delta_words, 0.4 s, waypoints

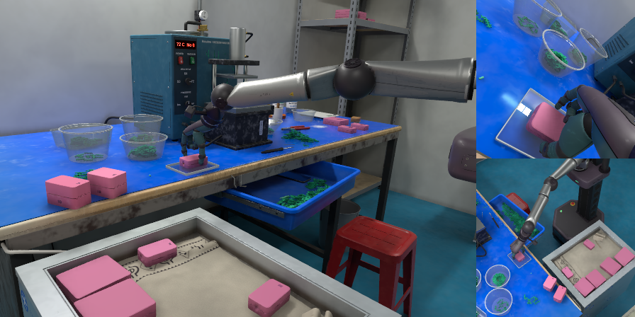R -132 316 1069, -3 100 2, -72 -4 70, 42, tips 15 8 124, 15 86 125, 6 43 71, -10 40 61, -22 40 55. Camera 466, 1 28 96, 100 -4 0

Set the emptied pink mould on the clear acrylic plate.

R right 4 up 39 near 1 ccw 1 close 1t500500500i500500500m500500503r500500503l501499504
